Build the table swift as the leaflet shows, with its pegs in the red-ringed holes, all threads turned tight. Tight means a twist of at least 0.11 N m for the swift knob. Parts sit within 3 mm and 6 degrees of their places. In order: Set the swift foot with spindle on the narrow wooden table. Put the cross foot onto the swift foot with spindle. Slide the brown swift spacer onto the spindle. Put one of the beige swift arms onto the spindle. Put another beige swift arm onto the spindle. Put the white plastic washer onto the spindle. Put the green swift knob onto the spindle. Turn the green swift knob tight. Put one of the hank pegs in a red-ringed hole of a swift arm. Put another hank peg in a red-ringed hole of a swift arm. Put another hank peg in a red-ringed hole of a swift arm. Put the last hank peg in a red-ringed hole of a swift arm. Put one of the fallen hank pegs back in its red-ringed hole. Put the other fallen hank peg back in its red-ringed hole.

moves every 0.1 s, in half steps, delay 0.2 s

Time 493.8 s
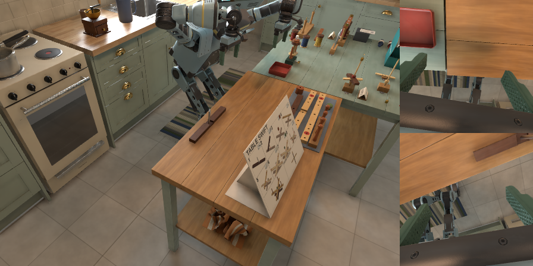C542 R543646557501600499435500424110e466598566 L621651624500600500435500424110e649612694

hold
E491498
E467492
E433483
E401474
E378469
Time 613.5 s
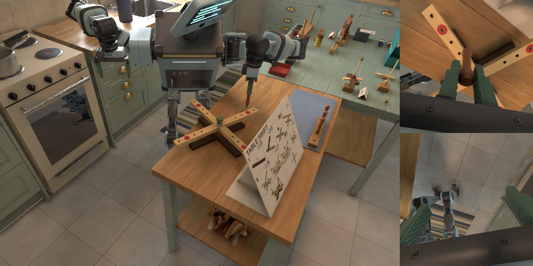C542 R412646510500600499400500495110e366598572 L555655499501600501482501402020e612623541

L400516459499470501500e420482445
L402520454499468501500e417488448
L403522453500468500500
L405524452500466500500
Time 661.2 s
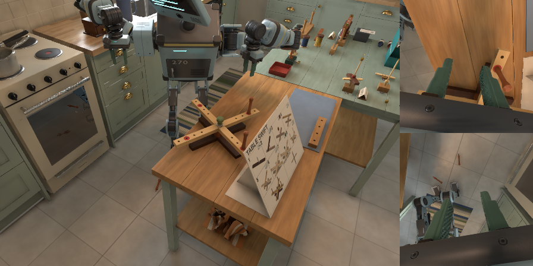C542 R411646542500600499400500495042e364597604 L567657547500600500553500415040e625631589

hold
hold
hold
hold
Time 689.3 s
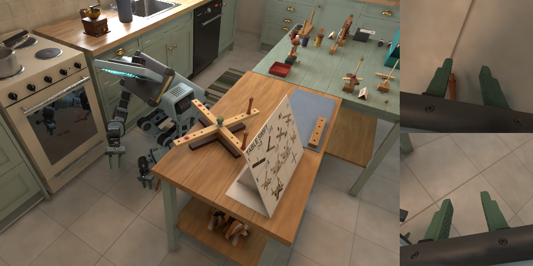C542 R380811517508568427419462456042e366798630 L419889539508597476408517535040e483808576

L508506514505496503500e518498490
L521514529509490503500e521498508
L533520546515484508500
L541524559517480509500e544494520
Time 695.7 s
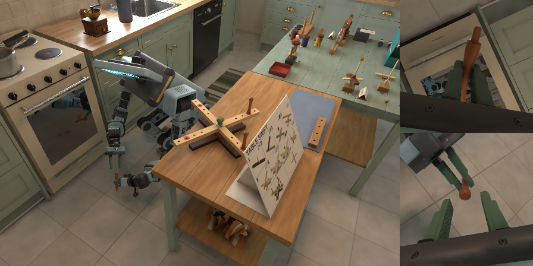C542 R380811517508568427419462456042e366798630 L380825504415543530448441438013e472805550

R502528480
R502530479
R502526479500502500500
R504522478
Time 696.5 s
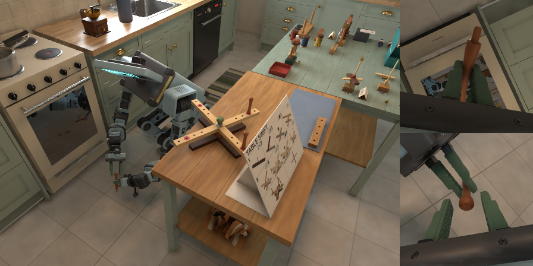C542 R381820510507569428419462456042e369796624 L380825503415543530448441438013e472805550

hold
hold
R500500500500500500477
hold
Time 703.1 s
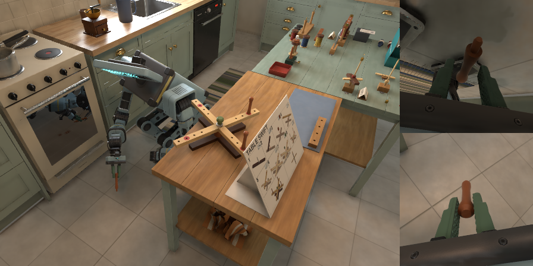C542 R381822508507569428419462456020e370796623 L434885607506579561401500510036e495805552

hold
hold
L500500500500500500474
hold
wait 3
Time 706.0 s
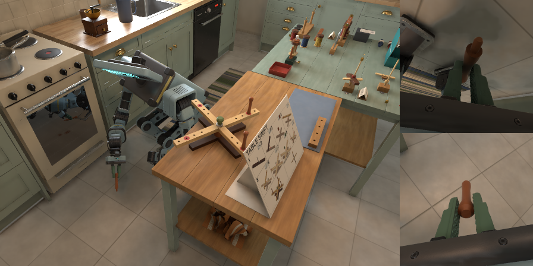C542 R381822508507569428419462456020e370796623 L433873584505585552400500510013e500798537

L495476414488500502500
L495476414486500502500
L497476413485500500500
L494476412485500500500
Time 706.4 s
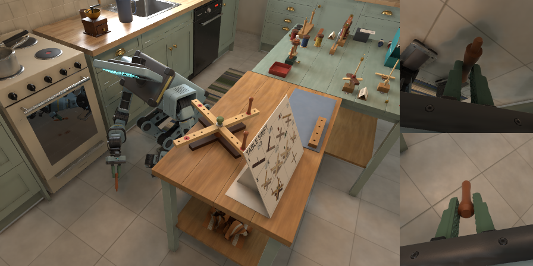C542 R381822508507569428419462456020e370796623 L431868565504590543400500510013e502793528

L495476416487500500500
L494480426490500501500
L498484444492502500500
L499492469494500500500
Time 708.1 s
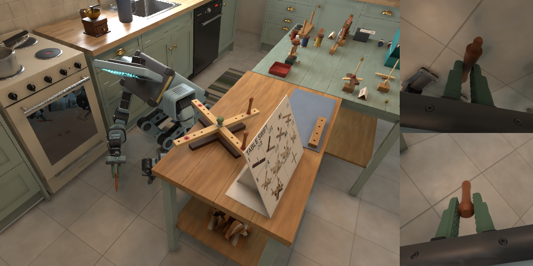C542 R381822508507569428419462456020e370796623 L430861540503595531400500510013e503800542

Le477524568
Le472520567
Le476514551
hold
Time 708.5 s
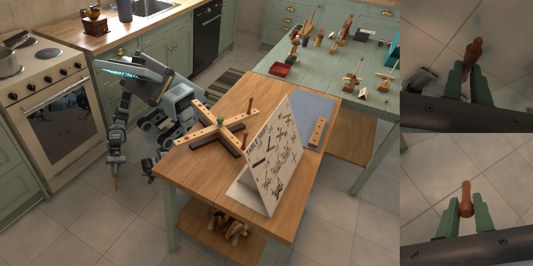C542 R381822508507569428419462456020e370796623 L430861540503595531400500510013e498805557

hold
hold
hold
B499497500
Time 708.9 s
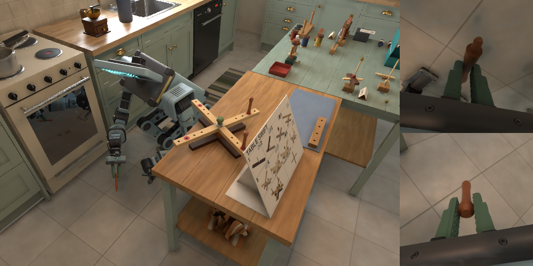C542 R381822508507569428419462456020e370796623 L430861540503595530401500510013e497806560

B495490500
B492482500
B489477500
B490478500
B493484500
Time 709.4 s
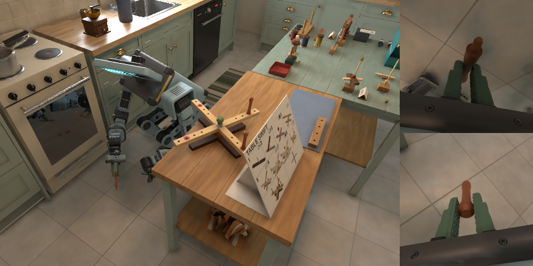C542 R379822513507569428419462456020e367796630 L428861546503595530401500510013e495806567

L500500500 B497493500
hold
hold
hold
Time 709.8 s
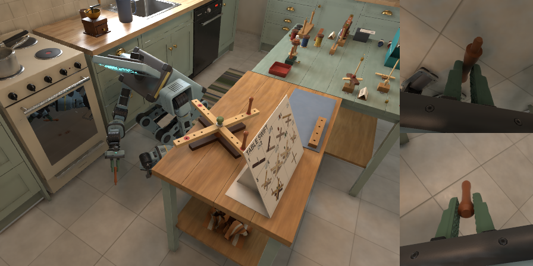C542 R377822519507569428419462456020e365796634 L426861552503595530401500510013e493806571

hold
hold
R500496500e502498499 L500496500e499498502
R500486500e504490501 L500486500e497492505
R501472502e504480499 L501472502e498482507
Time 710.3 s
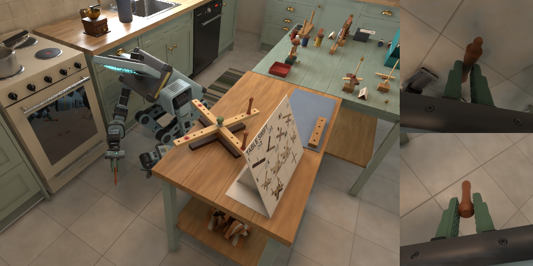C542 R377822519507569428419462456020e366796634 L426861552503595530401500510013e493806571

R501458502e504470499 L500460500e498474507
R500448500e503462497 L499448498e495470506
R499442498e501458496 L499442498e495466506
R500448500e501456498 L499448498e497464505
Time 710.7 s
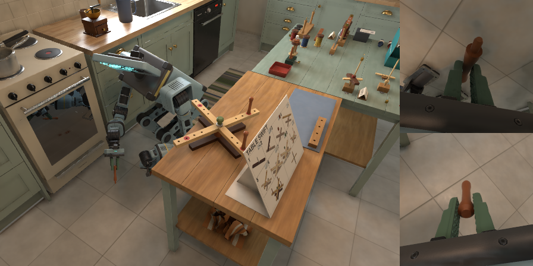C542 R377814519507569428419462456020e366790634 L426854552503595530401500510013e492801573

R500454500e504456501 L498456501e497462505
R500458500e505454503 L498458501500500500500e497460505
R500456500498500501500e505452503 L500458500e499458504
R500458500e505452503 L500458500e499456504
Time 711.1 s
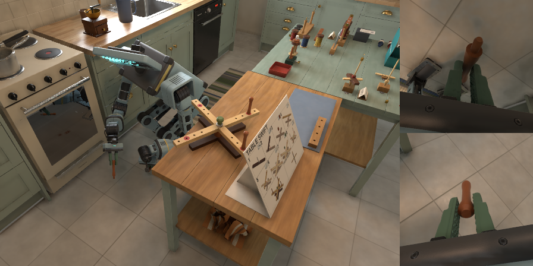C542 R377803519507569428419462456020e367780634 L426842552503595530401500510013e492792574

R498458501e505450503 L500458500e497456505
R500456500e506448500 L499456498e497456505
R500458500e506448500 L499458498e497456505
R500460500e506448500 L500460500e497456505
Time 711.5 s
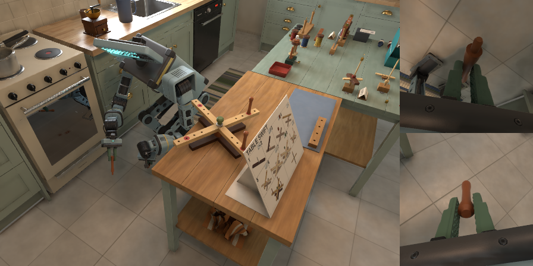C542 R377793519507569428419461456020e368769634 L426833551503595530401500510013e491783574

R500462500e506448500 L500462500e500454506
R500460500e506446500 L500462500e498454507
R500464500e509446501 L501462502e498454507
R500472500502500499500e511448501 L501468502e498454507
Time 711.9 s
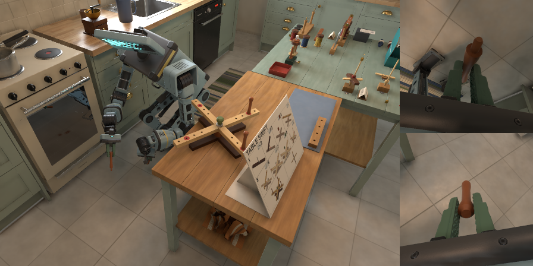C542 R377784519507569428419461456020e370757635 L426824551503595530401500510013e490773576

R500484500e509460501 L502480501e496464507
Re504482501 Le496484507
R501502502
L500500500
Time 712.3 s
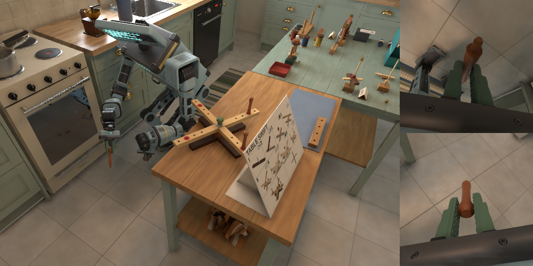C542 R377779519507569428419462456020e371749635 L426818552503595530401500510013e490765577

hold
hold
hold
R499490498e502492499 L499492498e498492501
R499478498e502478499 L498478499e497480503
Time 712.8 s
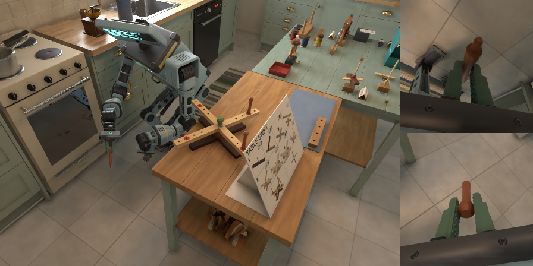C542 R377779519507569428419462456020e371749635 L426819552503595530401500510013e490766577

R500464500e504462501 L498466499e495466504
R500454500e504452501 L498456499e495458506
R500446500498500501500e504448501 L500448500e495456506
R500450500e504450501 L500450500e497456505
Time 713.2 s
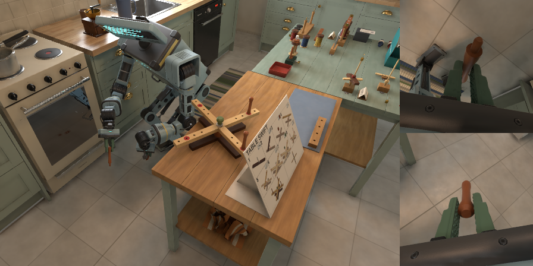C542 R377773519507569428419462456020e372742635 L426813551503595530401500510013e489759578

R500454500e504450499 L500454500e497458505
R499458498e504452499 L500458500e497458505
R498460501e504452499 L500460500e499458504
R500460500e504454501 L500460500e499458504
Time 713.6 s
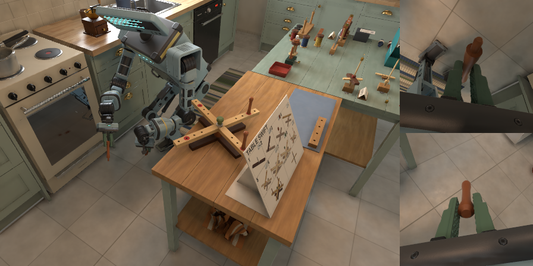C542 R377764519507569428419461456020e373734635 L426803551503595530401500510013e488752579

R500460500e504454499 L500460500e499460504
R500462500e504456499 L500462500e499460504
R500460500e504456499 L500460500e499460502
R500460500e504456499 L500460500e497460505
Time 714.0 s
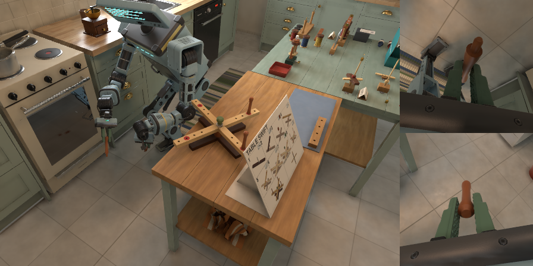C542 R377755519507569428419461456020e374723635 L426794551503595530401500510013e488743580

R500460500e504456499 L500460500e497460505
R500462500e504456499 L501462502e497460505
R502470501502500499500e506458500 L502468501e499460504
R502482501e506468500 L502480501e497470505
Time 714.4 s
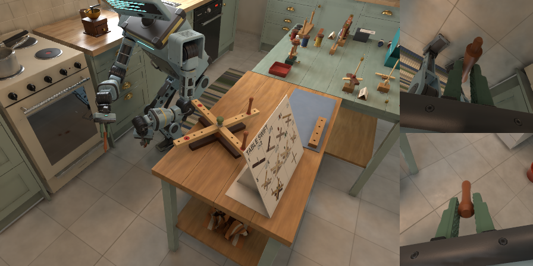C542 R377745519507569428419461456020e375711635 L426784551503595530401500510013e487732581

hold
R501502502
L500498500
hold
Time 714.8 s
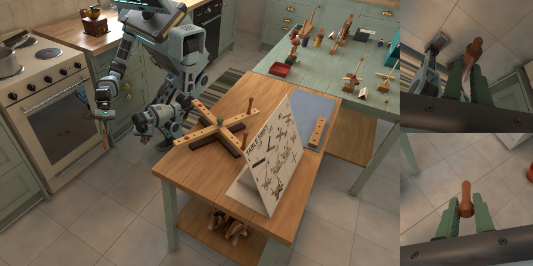C542 R377742519507569428419462456020e376707636 L426781552503595530401500510013e487728582

hold
R502476493498496492500 L488496483492498502500
R507450488493494485500 L477494465485494507500
R508420485492490480500 L463492448477492513500
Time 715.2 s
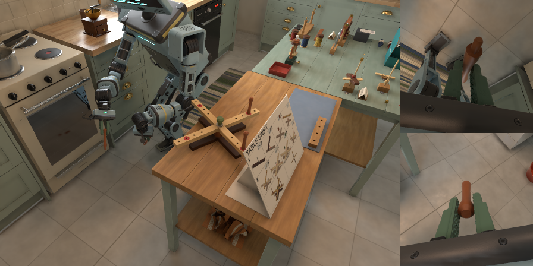C542 R378742519507569428419462456020e375707636 L426781552503595530401500510013e487728582

R508402485492484475500 L454492437472492517500
R505392488493482477500 L450490432470492518500
R502392493497482482500 L450488432470490519500
R494392500499482490500 L449480434469490522500
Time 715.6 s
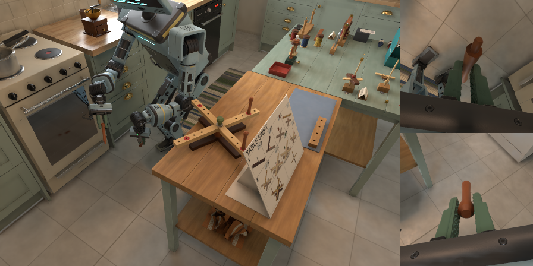C542 R379723516525562426418473450020e370701632 L417779539492599512401491505013e484727579

R487394506503480495500 L447474435469492522500
R475400514507482504500 L443466436472494523500
R464406519510484512500 L443460438474494525500
R454414527513488517500 L444456440475494527500
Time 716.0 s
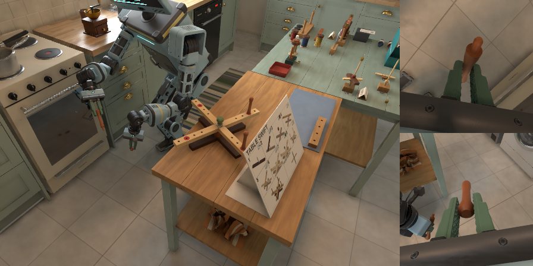C542 R377700516539561431424479438020e363690626 L406775525476596488403476502013e481727577

R443420532517492522500 L443454442475496527500
R431428534521498527500 L443448444475498527500
R425432535521504529500 L442438449478498530500
R420436539519508530500 L442432455480500531500
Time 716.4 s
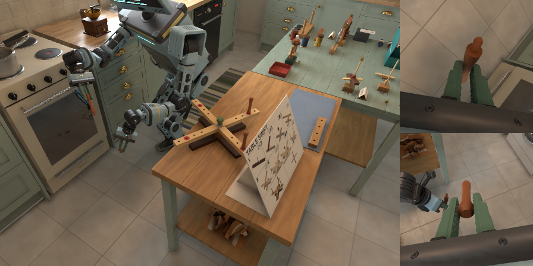C542 R366681522535573441432476430020e354673623 L393765512459586470409458504013e477726574

R419438542519512528500 L441428457480502531500
R417440542519516528500 L442424461480502531500
R421440543516516526500 L443418465483502532500
R434450537513514523500 L444414469485504534500
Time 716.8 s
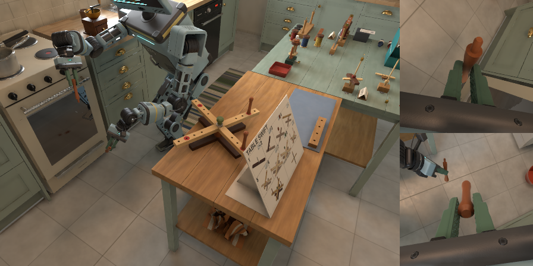C542 R349667531514586452433472431020e347658623 L381750502441569458421440512013e473724572

R452464527509512516500 L446410473488506535500
R473480515505506509500 L449404478490506535500e489486470
R491494505503502503500 L452398481492508534500e489484466
L455396484494510535500
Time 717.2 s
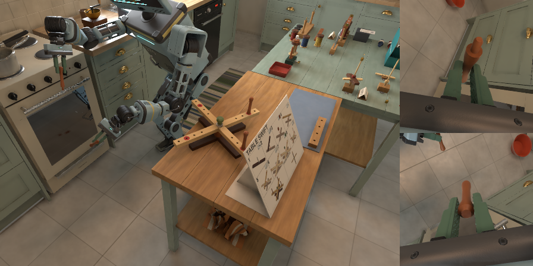C542 R336657538496591459431468435020e344650625 L369730495425547454439424521013e469721567

L460396487498510534500
L464394490500510534500
L467392493501510531500
L473390494505510530500
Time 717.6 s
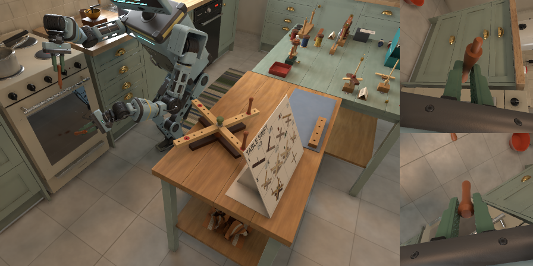C542 R335657539496592460431468435020e345649625 L360710492414527457459413527013e466718561

L477388494509510529500
L482390497510512526500
L485390498512512526500
L487390498516510524500
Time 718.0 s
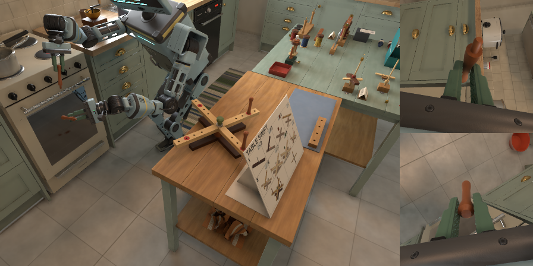C542 R336657539496591460431468435020e345649625 L354683491406506465485404525013e460711552

L490390501517510522500
L493390504520512519500
L498392507524514518500
L500394513526516515500
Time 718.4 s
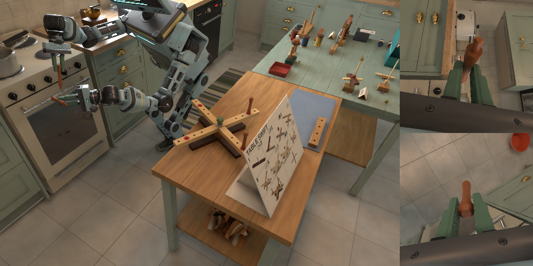C542 R336657539496591460431468435020e345649625 L351659491404493473503401514013e453703547

L501394518526518511500
L504394526526520509500
L506398532527520506500
L508404541526522503500
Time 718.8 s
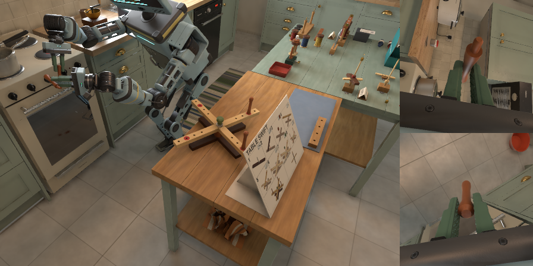C542 R336657539496591460431468435020e345649625 L352635494402487484514401493013e446693542

L513408548525526501500
L517414555523528499500
L519422563520530496500
L523426568517532495500
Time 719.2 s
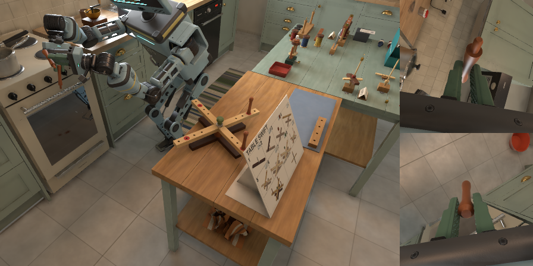C542 R336657539496591460431468435020e345649625 L353617502401487498513404474013e441684539

L526428572515532495500
L534434576511532495500
L541440579508534493500
L545444578506536494500
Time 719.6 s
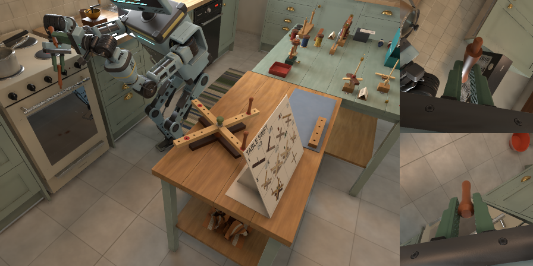C542 R336657539496591460431468435020e345649625 L359599519403490522500409458013e437671536

L544448576505536494500
L539456566505530494500
L530468549503522495500
L516482524
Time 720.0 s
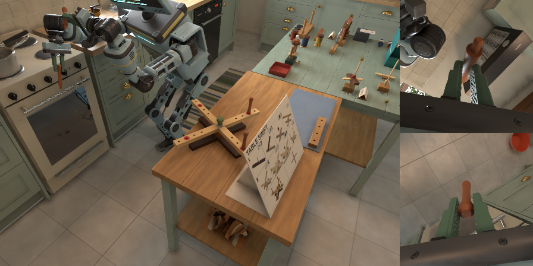C542 R336657539496591460431468435020e345649625 L368588534410492544486411457013e435663535

L504494507
hold
hold
hold
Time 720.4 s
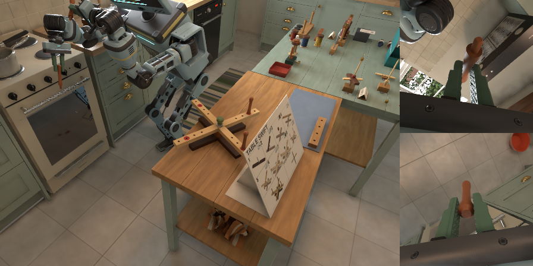C542 R336657539496591460431468435020e345649625 L372583541415494552480412457013e434659535

hold
B501500504
B502499510
B504499518
B505498525
B506498532
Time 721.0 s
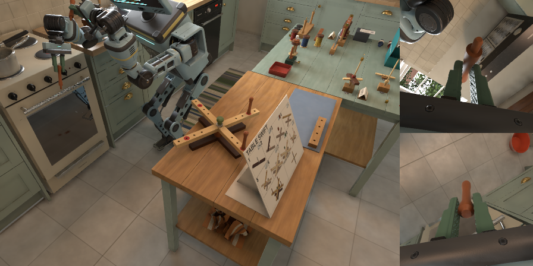C542 R337657536496591460432468434020e345649621 L374583539414494551481412457013e436659534

B508497539
B510497546
L500500498502502500500 B511496552
B511496557
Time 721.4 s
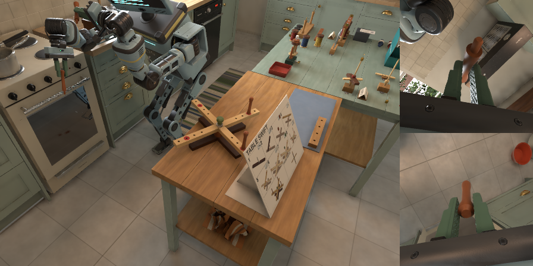C542 R348657522501591460439468427020e346649606 L384583529409494541486412455013e447659530

L500500500500500500500 B512496562
B514496566
B515496571
B515495575
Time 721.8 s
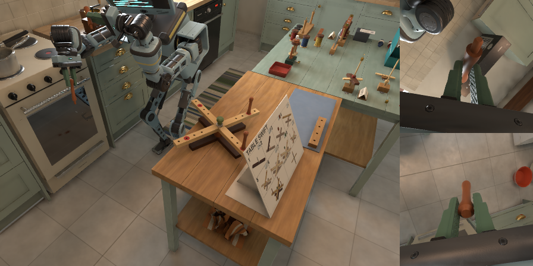C542 R365657504507592460451468419020e350649590 L399583517404494527492412453013e460659528

B516495578
B517495580
B517495581
B517495582
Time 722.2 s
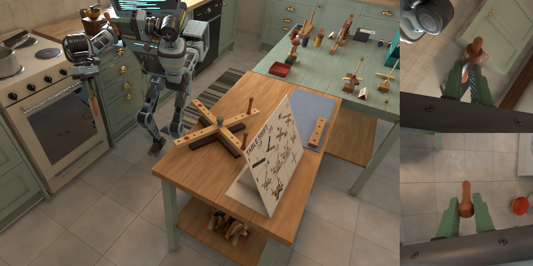C542 R399657481517592463474468409020e365649556 L430583502400494502505412453013e488659528

B517495583
B517495583
B517495582
B516495580
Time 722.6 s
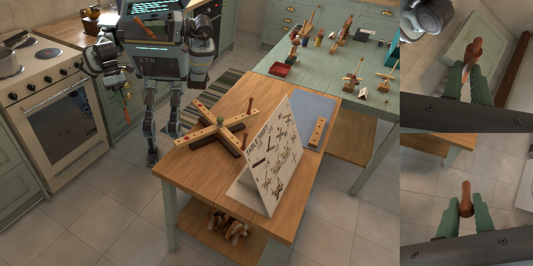C542 R438657467525592469497468405020e386649531 L462584495403494477516412455013e512659536

B516495578
B515495575
B515496571
B514496567
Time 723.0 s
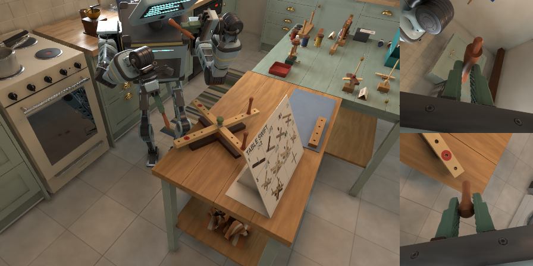C542 R477657464532592476520468407020e411649514 L494584496411494454527412461013e532659548

B513496563
B512496558
B511496553
B509497547
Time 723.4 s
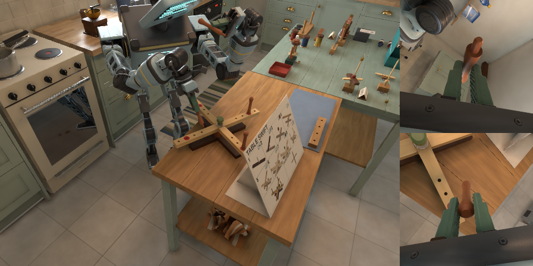C542 R510657468536592483539468413020e434649504 L520584503423494437534412467013e546659561

B508497540
B507498533
B505498526
B504499519
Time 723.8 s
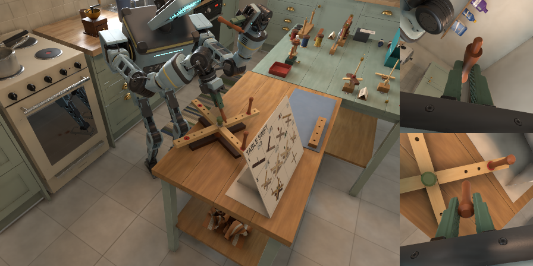C542 R529657474538592487549468419020e446649500 L534584510431494428538412471013e553659569

B502499512
hold
hold
hold
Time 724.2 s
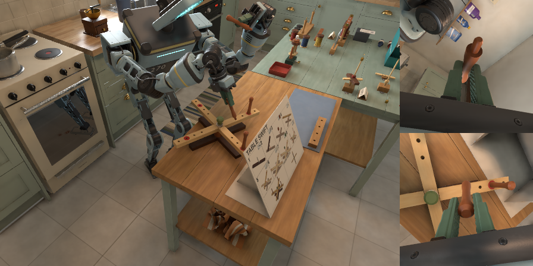C542 R538657478539592490554468422020e454649499 L542584514436494424540412474013e556659574

hold
hold
E491498
E467493
E436486
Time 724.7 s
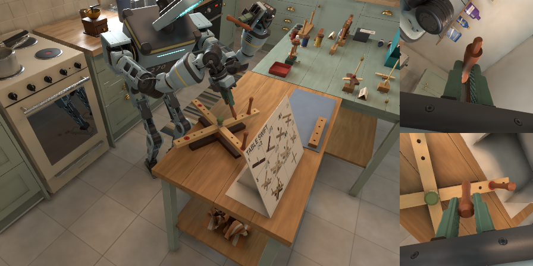C542 R538657478539591490554468422020e454649499 L541584514436494424540412474013e556659574

E409480
E398478
E409480
E438486
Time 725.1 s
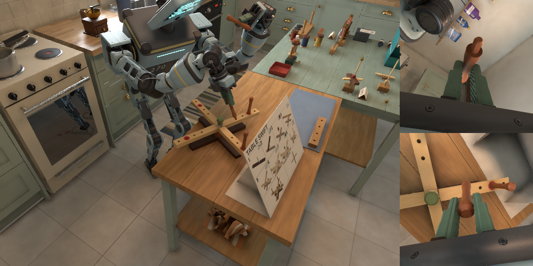C542 R538657478539591490554468422020e454649499 L541584514436494424540412474013e556659574

hold
hold
hold
hold
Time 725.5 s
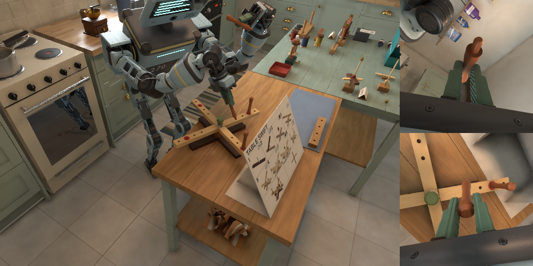C542 R538657478539591490554468422020e454649499 L541584514436494424540412474013e556659574

hold
hold
R477504495501502506500
R453508488504502512500
R429512480505504518500e458494470
